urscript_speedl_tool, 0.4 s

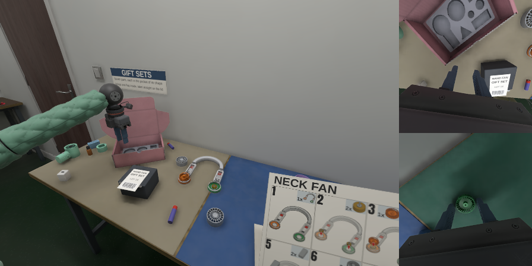R 1027 529 264, 0 100 0, 74 0 -68, 52. L -356 379 675, 0 100 0, 84 0 -54, 36. Base. Camera 551, 0 46 89, 100 0 0

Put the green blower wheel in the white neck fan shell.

speedl(in_tool([-0.002, 0.000, 0.012, 0.00, 0.00, 0.00]), a=5) # right
rq_move(135) # right
speedl(in_tool([0.000, 0.000, 0.000, 0.00, 0.00, 0.00]), a=5) # left
rq_move(171) # left
set_base([0.000, 0.000, 0.000])
